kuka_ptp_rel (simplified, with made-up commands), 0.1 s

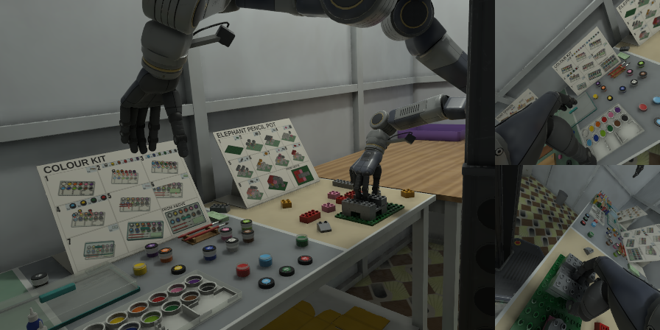R joints -29 -39 48 101 67 -79 -102, 199 -275 55, 0 0 -100, 30 95 0, 39, tips 15 20 124, 24 74 125, 6 73 125, -10 41 64, -22 39 58. L joints -2 102 101 113 -68 -98 -128, 363 400 331, 0 0 -100, -95 30 0, 96, tips 15 12 123, 21 -106 124, 4 -106 125, -13 -107 122, -28 -104 102. Torso joints 731. Base. Camera -95 856 422, 53 -82 -21, -85 -52 -9

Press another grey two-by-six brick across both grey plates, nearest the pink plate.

R: PTP_REL {A1 -0.08, A2 -0.21, A3 1.00, A4 0.48, A5 1.09, A6 -1.21, A7 0.04}
R: GRIP(38.9)
R: SET_ring({ring_x 0.0, ring_y -0.2, ring_z 1.3})
